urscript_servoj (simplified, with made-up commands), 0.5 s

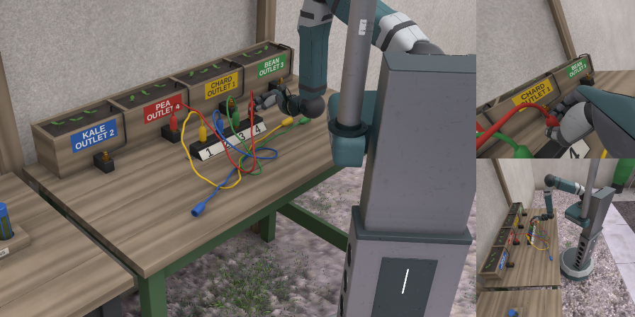R joints -43 63 122 -74 73, 434 403 938, 10 89 -45, 99 -11 0, 16, tips 13 33 123, 20 62 125, 5 65 124. Torso joints 767. Base. Camera -1225 361 1783, 85 4 -53, 6 -100 1
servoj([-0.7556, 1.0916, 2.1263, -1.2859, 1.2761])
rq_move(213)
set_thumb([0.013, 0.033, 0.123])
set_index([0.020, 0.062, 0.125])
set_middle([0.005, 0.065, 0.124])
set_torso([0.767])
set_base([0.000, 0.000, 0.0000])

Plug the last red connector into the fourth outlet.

servoj([-0.7725, 1.1254, 2.1084, -1.2673, 1.3188])
rq_move(252)
set_thumb([0.020, 0.068, 0.106])
set_index([0.020, 0.031, 0.110])
set_middle([0.005, 0.057, 0.122])
set_base([0.000, 0.000, -0.0006])
